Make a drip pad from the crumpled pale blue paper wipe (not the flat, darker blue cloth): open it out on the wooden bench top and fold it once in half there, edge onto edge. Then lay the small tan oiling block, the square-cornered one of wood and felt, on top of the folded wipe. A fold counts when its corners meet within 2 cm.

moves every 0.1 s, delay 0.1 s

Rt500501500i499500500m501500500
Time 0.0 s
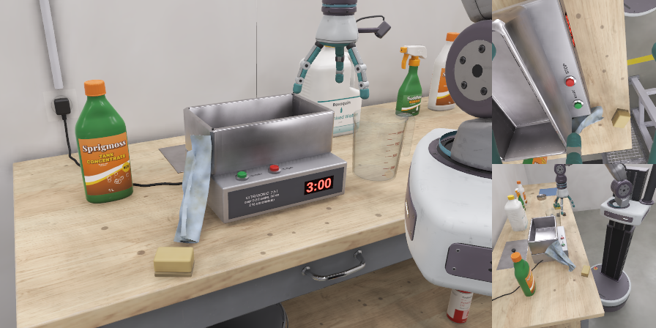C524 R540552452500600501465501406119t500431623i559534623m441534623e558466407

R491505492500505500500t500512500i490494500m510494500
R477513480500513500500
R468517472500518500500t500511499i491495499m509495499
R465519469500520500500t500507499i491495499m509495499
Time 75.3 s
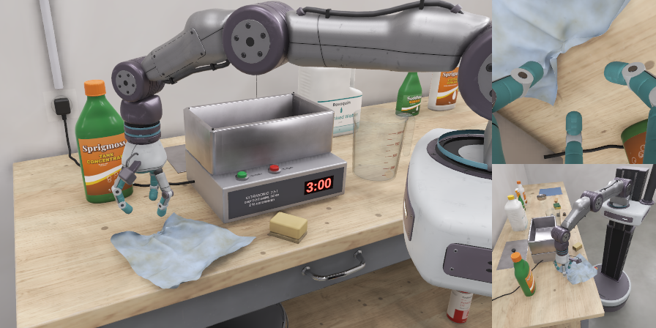C524 R458600424502600499413502550061t500462623i532518623m468519623e506522402

hold
R503500499499499499500
R502500500
R502501500500501500500t500497500i503502500m497502500
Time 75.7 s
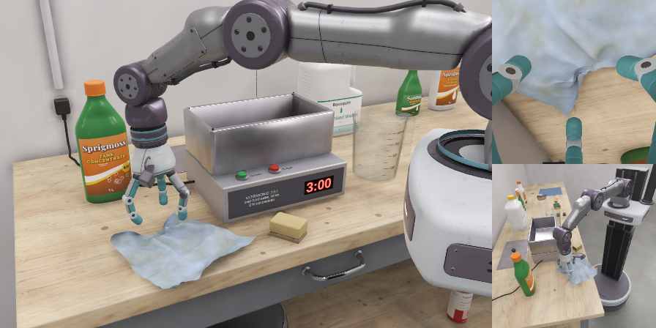C524 R461600423506600497410506544072t500457623i537521623m463521623e506522401

R503506500500505500500
R505512499501509500500t500498500i502501500
R506515498501510501500
R506516498501510500500
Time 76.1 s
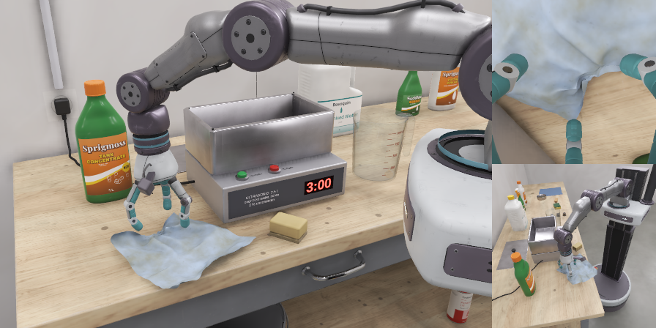C524 R462604422506600497415506552078t500454623i539523623m461523623e506522401

R503517500500507500500
R500517501
R500513501
R501508501t500495500i504502500m496502500
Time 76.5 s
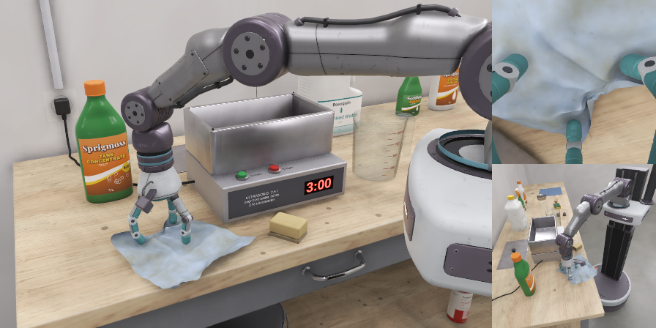C524 R463612422506600497419506558078t500454623i539523623m460523623e506529401

hold
R502502500t500495500i506503501m496503500
Rt500494500i510506501m494503500
R502502499t500497500i509505501m496502500
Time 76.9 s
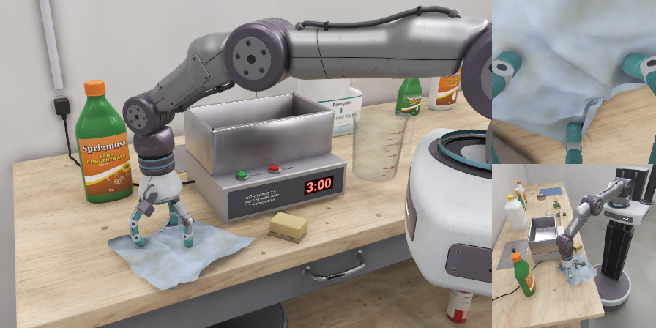C524 R463612422505600498419505558085t500449623i541524623m457525623e506529402

Rt500492500i515509500m493504500
R502502498t500497500i511506499m497502500
Rt500490500i517510497m492505500
R502502498t500497500i510506498m496502500
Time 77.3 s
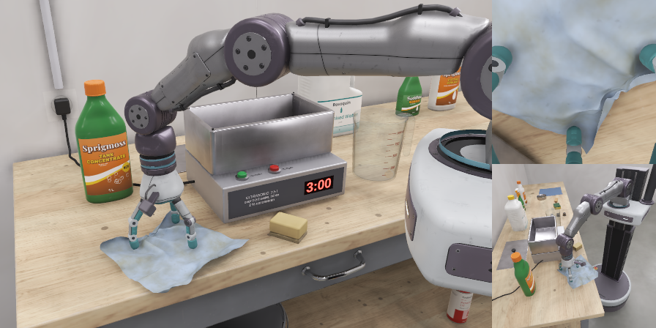C524 R463612422504600498419505558104t500443624i553531623m451528623e506528402

R503501498t500492500i513508496m490506500
Rt500493500m491505500
R503501500i500500501m492505499
R503499501i494496503
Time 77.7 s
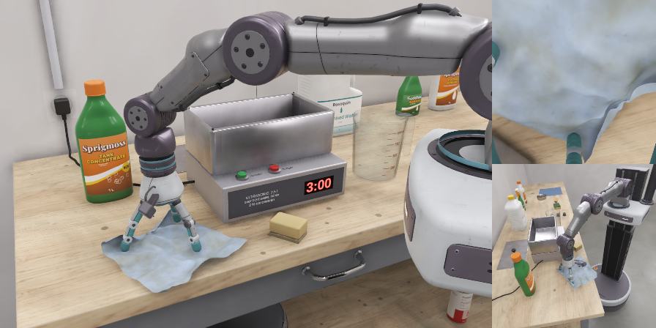C524 R463612421505600498419505558119t500432624i568539619m439535623e506527401

R502488501500500501500i493496504
R502476501501500503500i495497502m501499500
R502471500501500503500m503498501
R502472500501500503500
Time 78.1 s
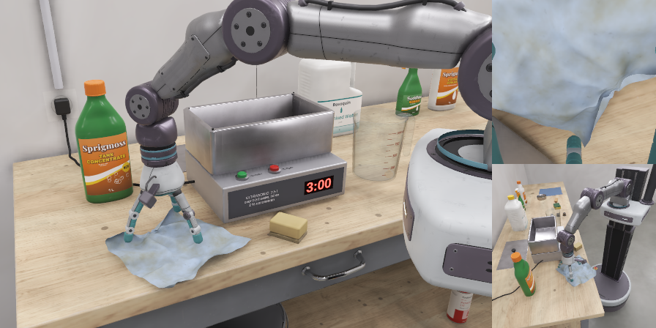C524 R464606422502600499419503558119t500431624i560535623m438536623e506520401

R502483500
R501494500
hold
hold
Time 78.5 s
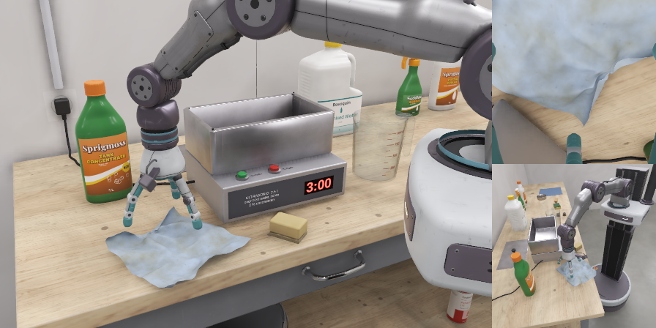C524 R464600421501600500419501558119t500431624i560534623m440535623e507512401

R500501500500502500500t500505499i495497500m506497500
R498502500500504500500t500512499i489494500m511494500
R496502500500505500500i490494500
R497502499500505500500t500510500i490494500m509495500
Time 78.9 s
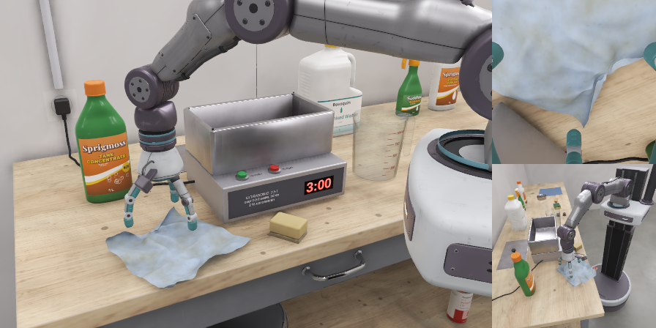C524 R463601421501600500421501561107t500439623i552530624m448530624e507513401

R497502499500504500500t500507500i490494500m509495500
R498502500500504500500t500506500i490494500m510494500
R499501500500503501500t500505500i491495500m509495500
R499501500500502501500t500505500i496498500m503498500
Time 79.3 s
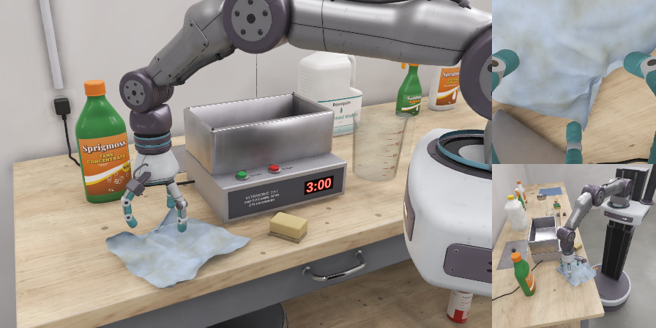C524 R461602421501600500425501566084t500449623i541523623m459524624e506516400

R499501500500502500500t500507500i497498500m504498500
R500501500500502500500t500503501i499499500m501500500
R500500501t500505500i487493498m513493498
Rt500502500i499499500m502499500
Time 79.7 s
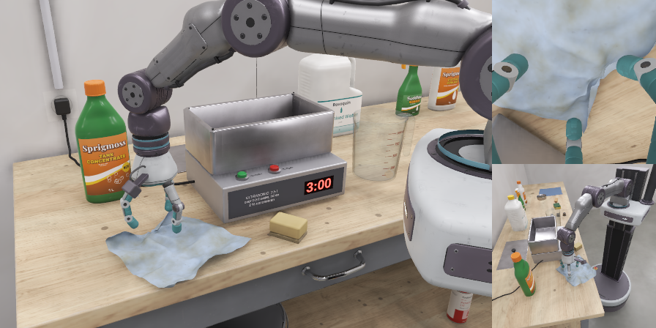C524 R460603421501600500427501568071t500455624i535520623m464521623e506518400

Rt500503499
Rt500502500
hold
hold
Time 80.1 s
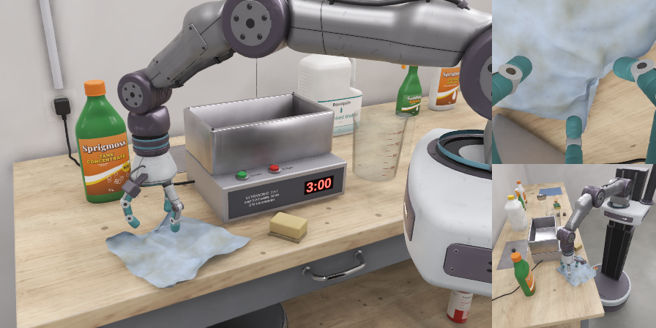C524 R460603421501600500427501568069t500458623i535520623m465520624e506518400

R501511500
R501522500
R501522500
R501516501
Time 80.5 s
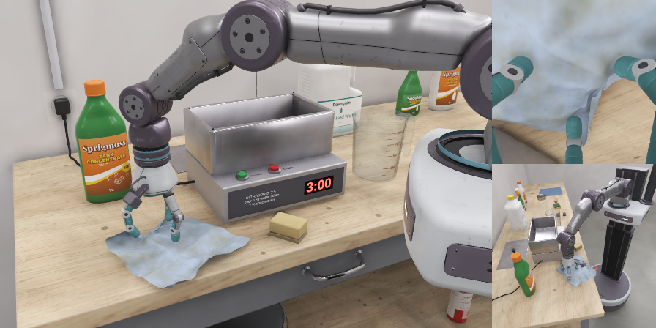C524 R460609421501600500427501568069t500458623i536521623m464521624e505522400

R502510501
R501507500
R496503497500498500500
R491502493500494500500
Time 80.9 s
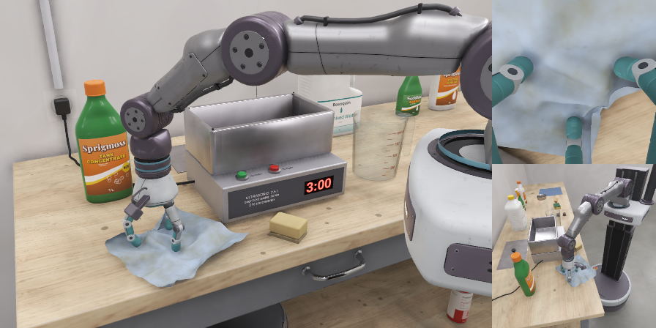C524 R459612420500600500426500568069t500458623i535520623m464521623e505528400

R488502489500488500500
R487502486500482500500i502501500
R488502484500476500500
R490502483499470499500i503502500m501499500
